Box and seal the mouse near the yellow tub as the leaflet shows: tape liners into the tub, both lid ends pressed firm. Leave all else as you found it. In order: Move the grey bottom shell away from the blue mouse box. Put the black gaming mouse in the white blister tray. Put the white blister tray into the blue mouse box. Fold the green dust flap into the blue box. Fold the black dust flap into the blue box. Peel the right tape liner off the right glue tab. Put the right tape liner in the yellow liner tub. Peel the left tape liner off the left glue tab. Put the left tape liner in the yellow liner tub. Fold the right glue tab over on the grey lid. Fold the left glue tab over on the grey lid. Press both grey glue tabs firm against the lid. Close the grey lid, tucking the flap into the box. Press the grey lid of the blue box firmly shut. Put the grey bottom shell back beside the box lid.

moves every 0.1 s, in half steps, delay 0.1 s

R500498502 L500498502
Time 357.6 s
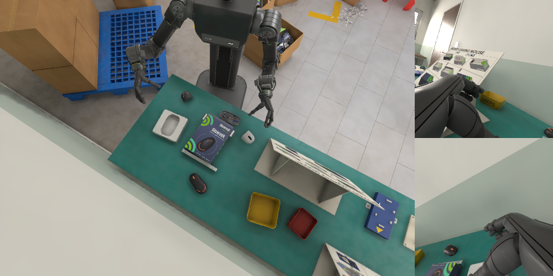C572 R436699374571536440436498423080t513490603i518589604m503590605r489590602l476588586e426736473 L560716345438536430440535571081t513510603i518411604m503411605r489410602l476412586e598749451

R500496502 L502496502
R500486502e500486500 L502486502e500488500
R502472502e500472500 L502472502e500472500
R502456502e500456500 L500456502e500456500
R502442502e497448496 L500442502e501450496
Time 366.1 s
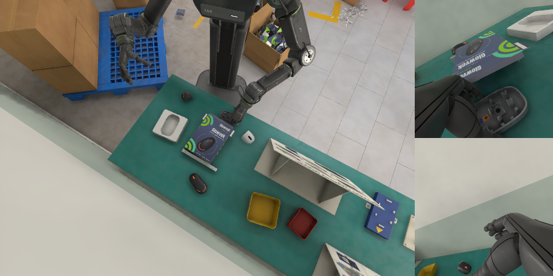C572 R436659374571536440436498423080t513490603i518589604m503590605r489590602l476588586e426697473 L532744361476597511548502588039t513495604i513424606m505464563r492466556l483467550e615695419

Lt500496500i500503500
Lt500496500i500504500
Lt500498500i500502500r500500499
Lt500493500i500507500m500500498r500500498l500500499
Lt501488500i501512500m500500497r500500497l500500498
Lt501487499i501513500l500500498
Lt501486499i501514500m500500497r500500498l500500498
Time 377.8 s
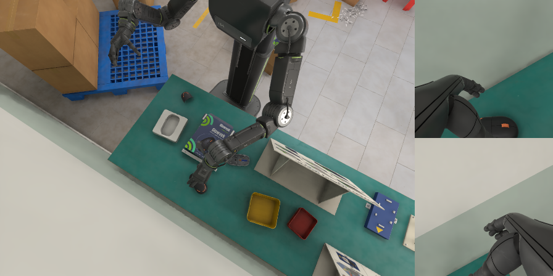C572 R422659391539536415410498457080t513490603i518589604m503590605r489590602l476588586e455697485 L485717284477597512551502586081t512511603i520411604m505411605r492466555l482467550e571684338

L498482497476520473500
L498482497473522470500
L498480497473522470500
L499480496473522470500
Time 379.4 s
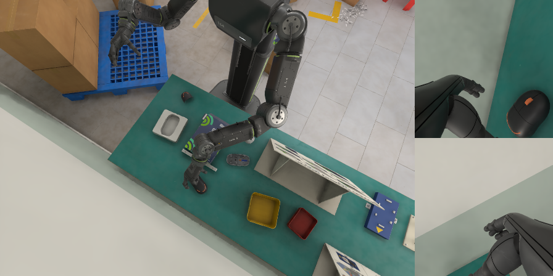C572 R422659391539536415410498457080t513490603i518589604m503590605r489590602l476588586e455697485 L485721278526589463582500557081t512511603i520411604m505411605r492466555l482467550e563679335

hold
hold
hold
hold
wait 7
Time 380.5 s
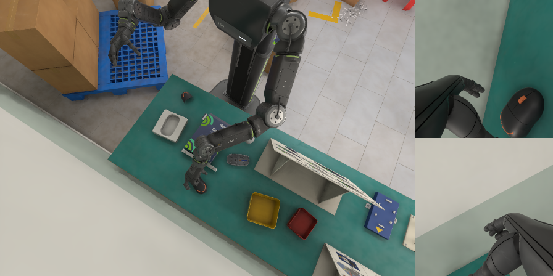C572 R422659391539536415410498457080t513490603i518589604m503590605r489590602l476588586e455697485 L486725278526589463582500557081t512511603i520411604m505411605r492466555l482467550e563680336

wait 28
L502532499
L502564499500502500500
L502580499
L501574502
L501564502
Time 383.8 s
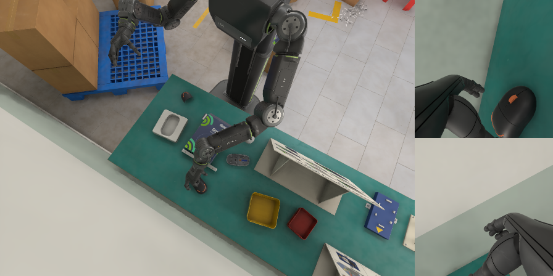C572 R422659391539536415410498457080t513490603i518589604m503590605r489590602l476588586e455697485 L485733277526589463583500556081t512511603i520411604m505411605r492466555l482467550e561682338

L502556503
L501536502
L501518502
hold
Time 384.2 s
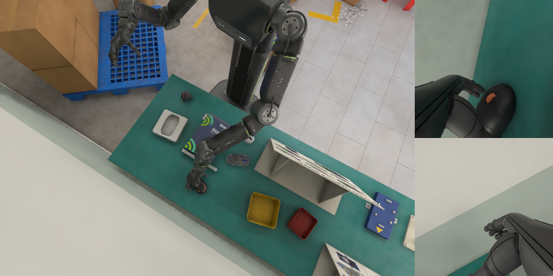C572 R422659391539536415410498457080t513490603i518589604m503590605r489590602l476588586e455697485 L485743278526589463583500556081t512511603i520411604m505411605r492466555l482467550e558684341

hold
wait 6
Lt500491501i500508501m500504500
Lt500490501m500505500
Lt500492501i500507501
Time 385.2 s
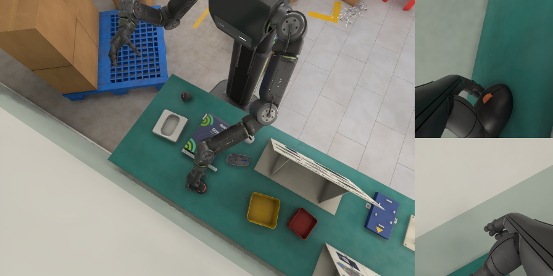C572 R422659391539536415410498457080t513490603i518589604m503590605r489590602l476588586e455697485 L485743278525589462583500556081t513508604i520414605m505412605r492466555l482467550e558684341

Lt500494500i500505500m500504500
Lt500494500i500505500m500505500
Lt500495500i500504500
Lt500494500i500504500m500505500
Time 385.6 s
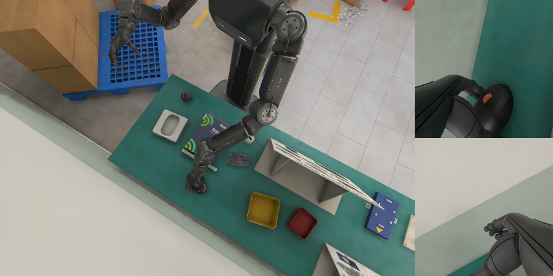C572 R422659391539536415410498457080t513490603i518589604m503590605r489590602l476588586e455697485 L485743278525589462583500556065t513498604i520423605m505418605r492466555l482467550e558684341

Lt500494500i500504500m500505500
Lt500495500i500499500m500505500
Lt500495500i500498500m500505500
Lt500501500m500505500
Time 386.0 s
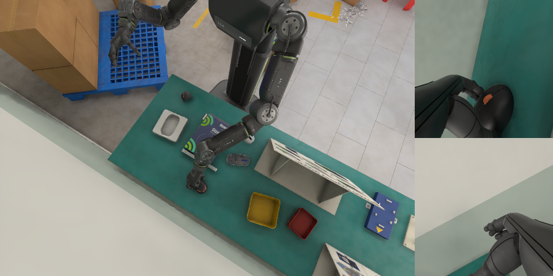C572 R422659391539536415410498457080t513490603i518589604m503590605r489590602l476588586e455697485 L485743278525589462583500556054t513492604i520425605m505425605r492466555l482467550e558684341

Lm500505500
Lt500495500i500502500m500502500
Lt501488499i500505500m500504499r500500498l500500498
Lt501483498i499508500m500506499l501500498
Lm500507498r500500497l501500498
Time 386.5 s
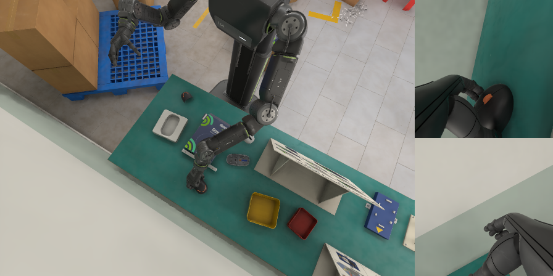C572 R422659391539536415410498457080t513490603i518589604m503590605r489590602l476588586e455697485 L485743278526589462583500556051t513490604i520426605m505427605r492466554l482467549e558684341

Lt501484498i499508500m500509499l501500498
Li500508500r500500498
Lr500500498l500500498
Lr500500498l500500498
hold
Lt500484498r500500498l500500498
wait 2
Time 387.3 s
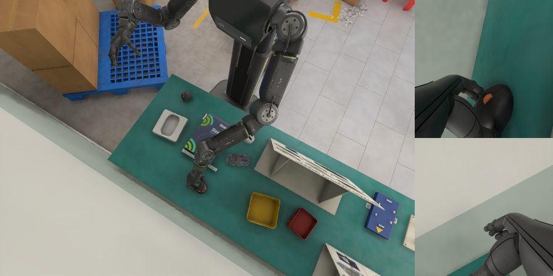C572 R422659391539536415410498457080t513490603i518589604m503590605r489590602l476588586e455697485 L485743278525589462583500556050t513490604i520426605m505428605r492467549l482467544e558684341

Lr500499499l500499499
hold
L503492500
L503474500
L503450500r499499499l500499499e516484481
L503422500
L500402507500502500500
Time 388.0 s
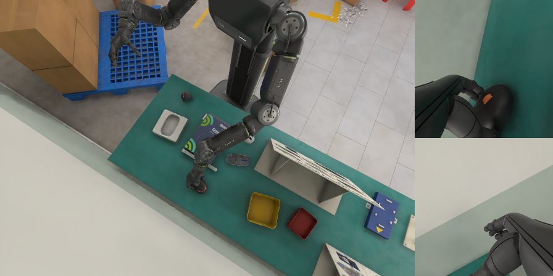C572 R422659391539536415410498457080t513490603i518589604m503590605r489590602l476588586e455697485 L485740277525589462583500556050t512490604i520426605m505427605r492465548l482466543e559683340

L494392519500508500500
L485400541500516500500
L470428571500528500500
L460458598500538500500
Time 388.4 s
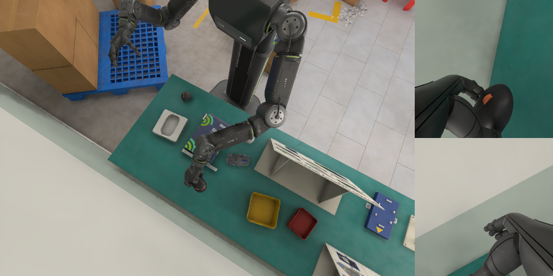C572 R422659391539536415410498457080t513490603i518589604m503590605r489590602l476588586e455697485 L484724280524589461585500553050t512490604i520427605m505427605r491465547l482465543e564680336

L453482615502546499500
L449492621502548499500
L449498621502550499500e495508506
L449500621500550500500e490506507
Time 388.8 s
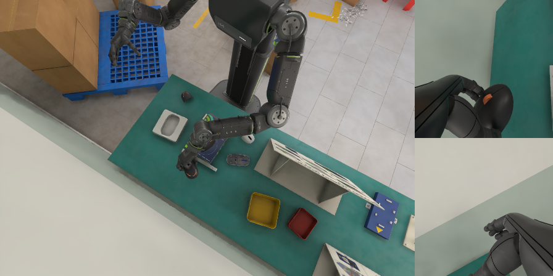C572 R422659391539536415410498457080t513490603i518589604m503590605r489590602l476588586e455697485 L477719297514589457595500532050t512490604i520427605m505427605r491465547l482465543e566681336

L449500621501550502500
L449500621501550502500
L449498621501550502500
L449498621500548500500
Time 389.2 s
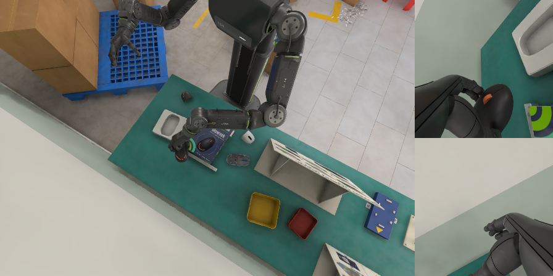C572 R422659391539536415410498457080t513490603i518589604m503590605r489590602l476588586e455697485 L467719316502589454600500504050t512490604i520427605m505427605r491465547l482465543e564682338

L449498621502548499500
L448500619502548499500t502484498r500499499
L451504617503548500500
L457514605501544502500
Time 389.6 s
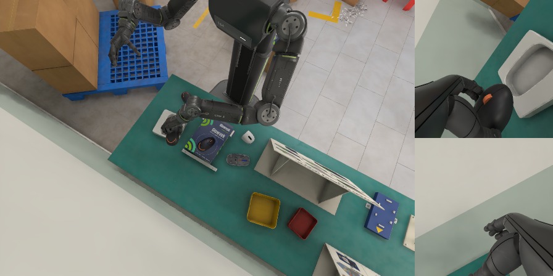C572 R422659391539536415410498457080t513490603i518589604m503590605r489590602l476588586e455697485 L458719336490589455597499476050t512490604i520426605m505427605r491465547l482465543e559683340

L469536577501532502500
L483548544500520500500
L494540519
hold
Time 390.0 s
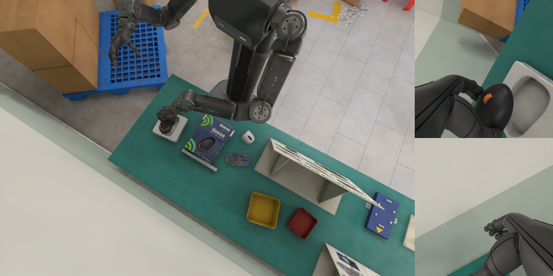C572 R422659391539536415410498457080t513490603i518589604m503590605r489590602l476588586e455697485 L451724350481589459590500457050t513490604i520426605m505428605r491464547l482465542e553685343

hold
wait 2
L503498500
L503498500501500502500
L502506499509500496500t500484498
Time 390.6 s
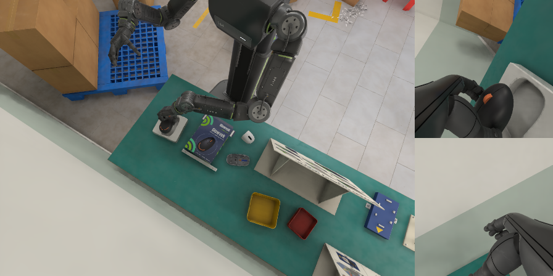C572 R422659391539536415410498457080t513490603i518589604m503590605r489590602l476588586e455697485 L451726351480589459589500455050t513490604i520426605m505428605r491464547l482465542e553685344

L500514497522500489500
L499522496533500484500
L498526497537500483500
L499526498537500483500
